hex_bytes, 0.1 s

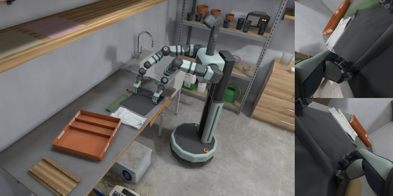R -59 1167 1554, -2 100 -4, -52 -5 -85, 24, tips 12 21 105, 18 58 105, 4 58 105, -11 58 102. L 110 1167 1430, -1 100 -3, 61 3 79, 24, tips 12 -21 104, 18 -58 105, 3 -58 105, -10 -58 102. Base. Camera 2039, 2 62 78, 100 -3 0

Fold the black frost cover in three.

7FD82E7FC7E480A800A8F8007F18008008008008008008008008008007F97D28008287F5800A7D8008008008008008008007F48008007F2800800800800
